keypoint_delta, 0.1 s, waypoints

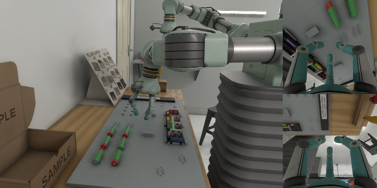R 146 86 1205, 0 100 0, 58 0 82, 28, tips 0 -22 147, 20 11 147, -19 11 147. L 18 303 786, -13 99 1, -99 -13 10, 37, tips 0 26 147, 23 -13 147, -23 -13 146. Base. Camera 376, 1 27 96, 100 -3 0

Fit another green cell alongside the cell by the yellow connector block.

R500500501503500503499500495t500500500i499500499m500500500 L426503470521505499513497500t500500500i500500500m499500501 B500500500
